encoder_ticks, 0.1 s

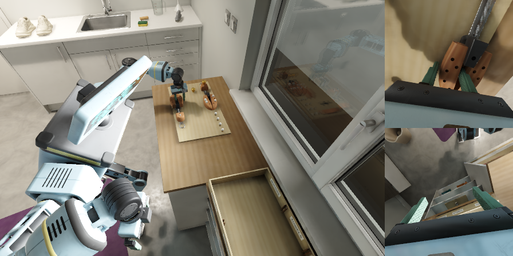R joints 30 118 30 121 -53 94 -138, 362 -353 295, 0 0 -100, 0 100 0, 110. L joints 133 95 -107 105 87 -83 118, 387 563 35, 0 0 -100, -95 -31 0, 47. Torso joints 307. Base. Camera 544 -526 945, -5 67 -74, 100 4 -2
2386,3396,2390,3429,1447,3122,473,110,3563,3130,830,3241,3040,1105,3390,47,307,0,0,2048

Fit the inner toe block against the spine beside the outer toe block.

2386,3396,2390,3429,1447,3122,473,110,3563,3131,831,3241,3040,1105,3391,54,307,0,0,2048
